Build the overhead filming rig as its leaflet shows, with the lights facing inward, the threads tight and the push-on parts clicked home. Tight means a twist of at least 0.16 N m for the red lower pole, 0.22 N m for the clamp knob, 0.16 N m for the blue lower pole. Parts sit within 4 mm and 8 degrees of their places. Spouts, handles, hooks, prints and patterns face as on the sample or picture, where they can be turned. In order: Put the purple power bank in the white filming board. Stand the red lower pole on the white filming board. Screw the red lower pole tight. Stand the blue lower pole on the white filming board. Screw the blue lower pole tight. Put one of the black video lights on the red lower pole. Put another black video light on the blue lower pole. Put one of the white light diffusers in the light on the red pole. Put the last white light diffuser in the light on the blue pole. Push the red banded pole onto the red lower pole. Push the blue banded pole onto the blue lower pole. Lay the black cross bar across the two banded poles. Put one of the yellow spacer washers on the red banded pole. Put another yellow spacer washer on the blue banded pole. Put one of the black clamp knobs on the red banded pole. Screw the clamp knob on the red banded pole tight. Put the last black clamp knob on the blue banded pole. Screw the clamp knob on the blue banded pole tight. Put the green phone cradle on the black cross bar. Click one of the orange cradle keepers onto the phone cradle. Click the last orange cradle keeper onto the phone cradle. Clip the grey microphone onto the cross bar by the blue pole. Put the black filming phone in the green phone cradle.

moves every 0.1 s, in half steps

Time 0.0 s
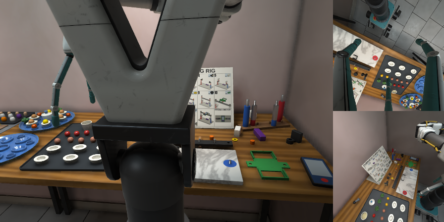C521 R450547387500600500402500519175t500404700i583548700m417548700e533484417

R498498499
B502504501
B508514503
R496500499 B515527505
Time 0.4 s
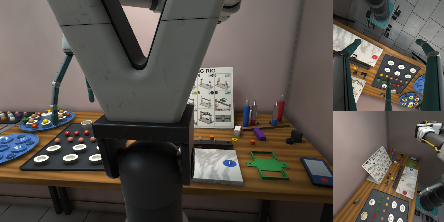C521 R449546389499600500402499518175t500404700i583548700m417548700e531484419

B521538507
B526547508
B528551509
B528549509
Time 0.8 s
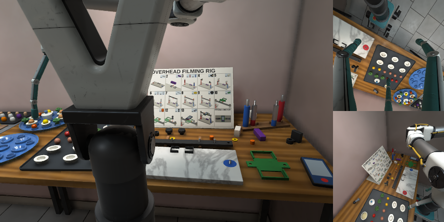C521 R430547401500600500401500516175t500404700i583548700m417548700e510484434

B525544509
B521535507
B515524505
B507511503
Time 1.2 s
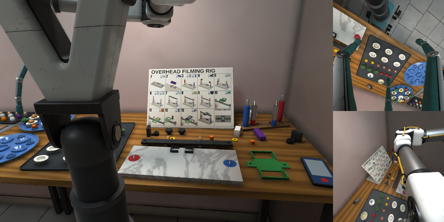C521 R411547413501600500401501514175t500404700i583548700m417548700e495484446

hold
hold
hold
hold
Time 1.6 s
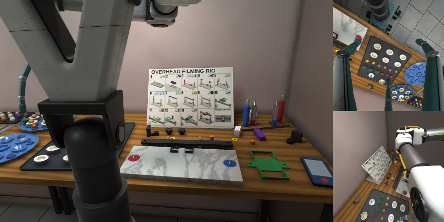C521 R415546412499600500401500514175t500404700i583548700m417548700e496484447

hold
hold
hold
hold
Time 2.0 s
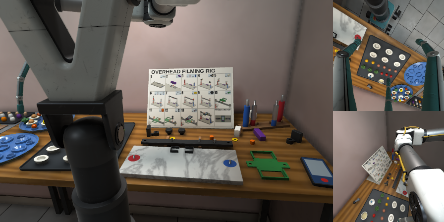C521 R413547412500600500401500514175t500404700i583548700m417548700e494484447

hold
hold
R514500501500508500500t500504500i497498500m503498500 B500500500
R531504505500518500500t500509500i492495500m508495500
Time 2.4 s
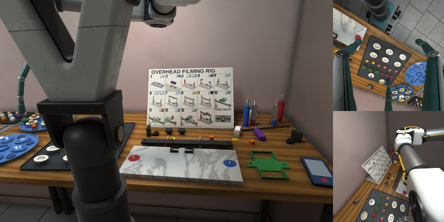C521 R414547412500600500401500516173t500407700i581546700m419546700e495484447

R564514515500536500500t500512500i490494500m510494500
R593524522500552500500t500511500i490495500m510495500
R617530527500564500500t500511500i490495500m510495500
R626532529500568500500t500511500i491495500m509495500
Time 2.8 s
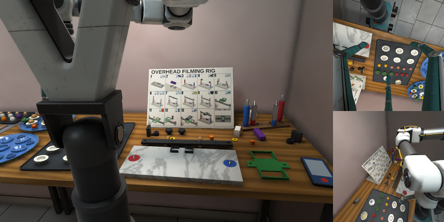C521 R430551416499600500411499545141t500423700i567539700m433539700e510486448

R627534530500570500500t500511500i491494500m509494500
R626534529500572497500t500511500i491494500m509494500e646532471
R627536530500572497500t500511500i490494500m510494500e650530459
R626534529500572497500t500511500i490495500m510495500
